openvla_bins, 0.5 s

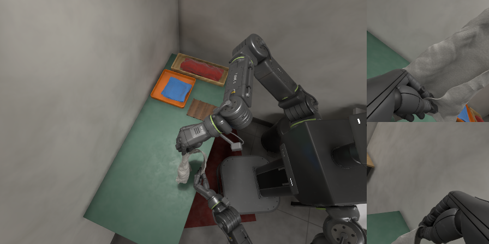R 2 93 571, -29 58 76, -92 5 -39, 0, tips 12 32 105, 17 41 105, 4 40 106, -10 39 103, -23 40 92. L 77 204 764, 6 -83 55, 98 -4 -17, 0, tips 14 -35 106, 19 -43 106, 5 -40 106, -10 -38 102, -24 -40 92. Base. Camera 1783, -1 -39 -92

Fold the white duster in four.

128 128 128 128 128 128 0 128 128 128 128 128 128 128 128 128 128 128 128 128 128 128 128 128 128 128 128 128 0 128 128 128 128 128 128 128 128 128 128 128 128 128 128 128 128 128 128
